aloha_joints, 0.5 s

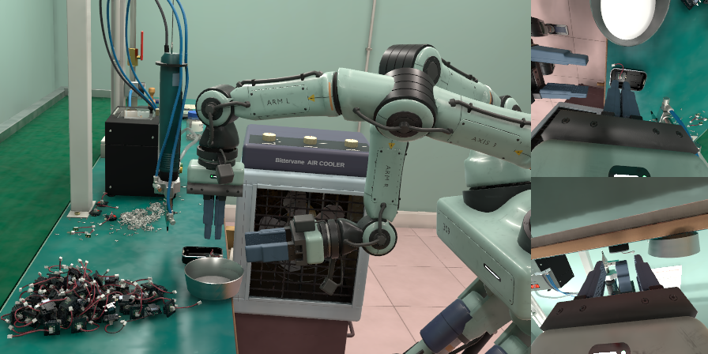R joints -43 68 -16 109 -141 78 170, 460 45 31, 99 -6 -16, 6 100 0, 52. L joints -13 65 11 37 -32 78 -71, 531 40 58, 0 0 -100, 100 -7 0, 7. Torso joints 271. Camera 567 1010 451, -12 -95 -28, -99 10 7
[-0.225, 1.134, 0.196, 0.649, -0.567, 1.353, -1.238, 0.07, -0.743, 1.187, -0.283, 1.902, -2.456, 1.369, 2.963, 0.55, 0.271]

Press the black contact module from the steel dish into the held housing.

[-0.225, 1.133, 0.196, 0.653, -0.566, 1.352, -1.236, 0.09, -0.723, 1.144, -0.237, 1.938, -2.456, 1.360, 2.917, 0.55, 0.272]
